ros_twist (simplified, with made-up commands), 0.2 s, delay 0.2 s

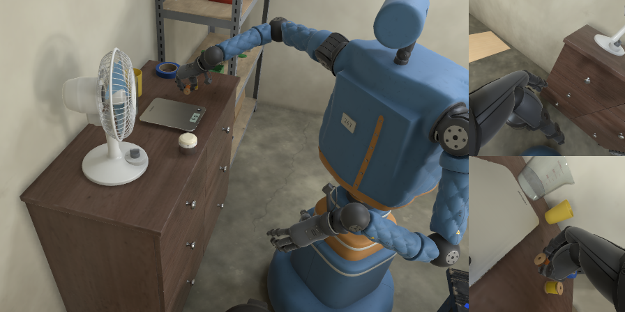R 414 -675 868, -18 -31 -93, 80 -60 5, 11, tips 16 29 124, 24 57 125, 6 57 124, -13 41 58. L 449 83 832, -17 -74 -65, -94 -7 32, 96, tips 17 13 122, 29 -106 123, 6 -107 125, -18 -107 121. Camera 1028 628 1722, -43 -64 -64, -86 51 7

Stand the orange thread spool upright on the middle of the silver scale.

right_twist: {linear: {x: 0.010, y: 0.013, z: 0.093}, angular: {x: 0.33, y: -0.52, z: -0.27}}
right_gripper: {position: 0.000}
right_thumb: {thumb_x: 0.000, thumb_y: 0.000, thumb_z: 0.000}
right_index: {index_x: 0.000, index_y: 0.000, index_z: 0.000}
right_middle: {middle_x: 0.000, middle_y: 0.000, middle_z: 0.000}
right_ring: {ring_x: 0.000, ring_y: 0.000, ring_z: 0.000}
left_twist: {linear: {x: 0.000, y: 0.000, z: 0.000}, angular: {x: 0.00, y: 0.00, z: 0.00}}
left_gripper: {position: 0.096}
left_thumb: {thumb_x: 0.000, thumb_y: 0.000, thumb_z: 0.000}
left_index: {index_x: 0.000, index_y: 0.000, index_z: 0.000}
left_middle: {middle_x: 0.000, middle_y: 0.000, middle_z: 0.000}
left_ring: {ring_x: 0.000, ring_y: 0.000, ring_z: 0.000}
